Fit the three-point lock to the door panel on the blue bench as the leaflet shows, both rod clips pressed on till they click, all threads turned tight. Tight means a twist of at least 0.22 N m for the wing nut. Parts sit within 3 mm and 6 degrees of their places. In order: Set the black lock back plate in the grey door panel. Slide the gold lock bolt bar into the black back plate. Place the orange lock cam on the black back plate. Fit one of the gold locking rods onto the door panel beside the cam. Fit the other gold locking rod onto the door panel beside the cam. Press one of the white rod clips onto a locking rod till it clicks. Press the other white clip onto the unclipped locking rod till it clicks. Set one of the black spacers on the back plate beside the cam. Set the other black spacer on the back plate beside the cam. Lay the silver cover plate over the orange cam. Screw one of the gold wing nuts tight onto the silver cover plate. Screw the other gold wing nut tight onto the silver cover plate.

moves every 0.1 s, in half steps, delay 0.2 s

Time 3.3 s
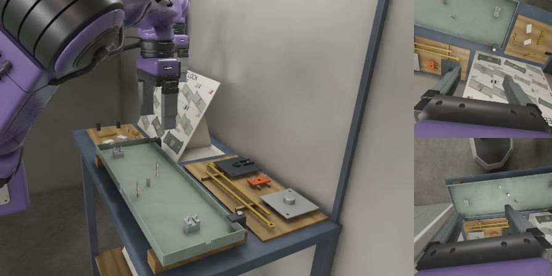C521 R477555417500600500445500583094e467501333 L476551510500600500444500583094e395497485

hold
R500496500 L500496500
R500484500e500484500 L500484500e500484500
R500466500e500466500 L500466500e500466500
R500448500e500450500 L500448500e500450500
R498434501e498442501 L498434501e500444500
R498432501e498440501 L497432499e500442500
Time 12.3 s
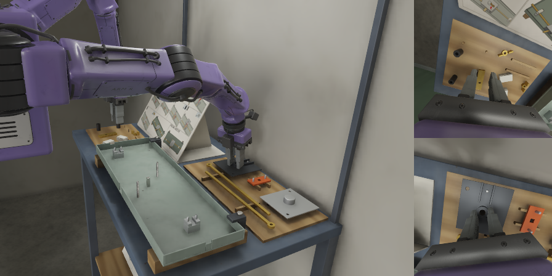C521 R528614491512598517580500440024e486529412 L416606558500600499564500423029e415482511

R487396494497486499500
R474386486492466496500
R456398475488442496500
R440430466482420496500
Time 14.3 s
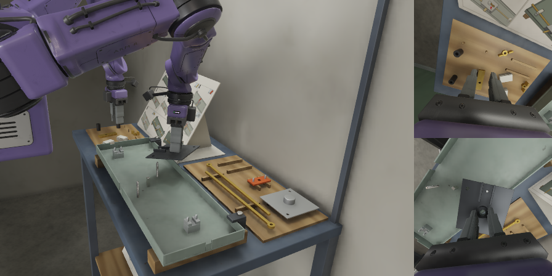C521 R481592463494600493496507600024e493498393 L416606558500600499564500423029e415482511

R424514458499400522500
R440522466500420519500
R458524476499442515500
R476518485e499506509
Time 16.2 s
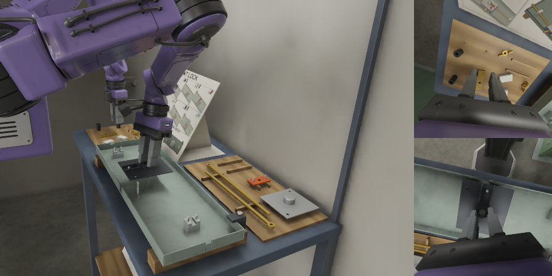C521 R466597449487598484421500561024e495499390 L416606558500600499564500423029e415482511

hold
hold
hold
hold
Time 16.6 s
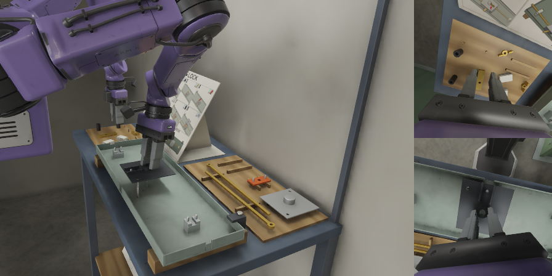C521 R467597447487598484421500561024e495499388 L416606558500600499564500423029e415482511

R499502498
R500508500
R500512500
R500512500
R499512498
R499514498
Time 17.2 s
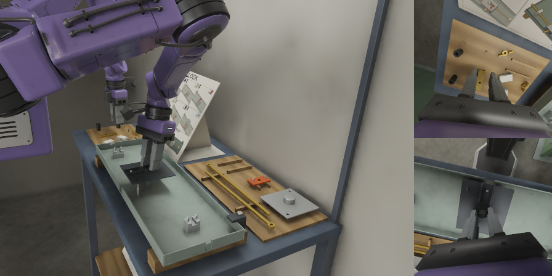C521 R467599447487598484421500561024e495500388 L416606558500600499564500423029e415482511

R499514498
R500514500
R500514500
R500514500
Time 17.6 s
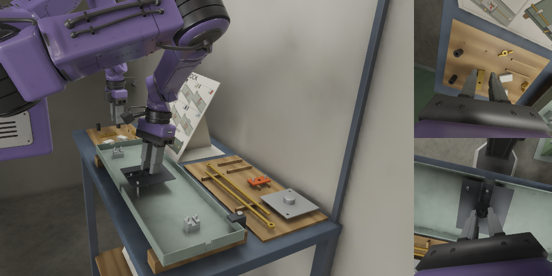C521 R467601447487598484421500561024e496501389 L416606558500600499564500423029e415482511

R500514500
R499514498
R499514498498500501500
R497512499
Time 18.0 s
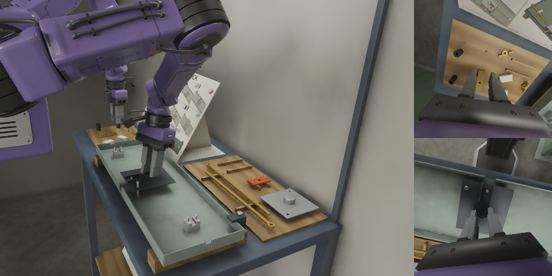C521 R467603447487598484421500561024e496503390 L416606558500600499564500423029e415482511

R500512500
R500512500
R500514500
R498514501
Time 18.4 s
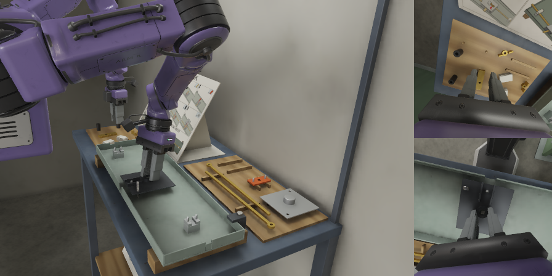C521 R467606447487598483421500561024e496504391 L416606558500600499564500423029e415482511

R498514501
R500514500
R500510500
hold
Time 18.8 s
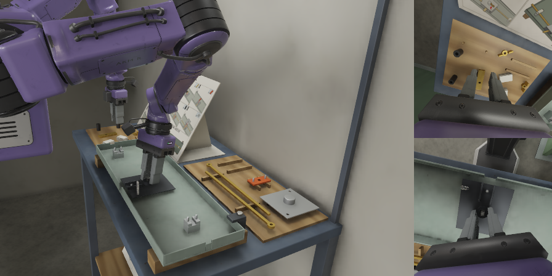C521 R467608447487598483421500561024e496506392 L416606558500600499564500423029e415482511

hold
hold
hold
R499500498500500500510
hold
